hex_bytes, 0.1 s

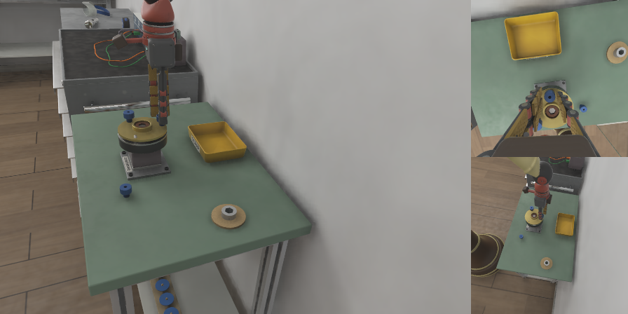R -146 367 749, 0 100 0, 33 0 -95, 33. Camera 507, 5 54 84, 100 -9 0

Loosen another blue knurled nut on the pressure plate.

8008008007FE800AA4BFE
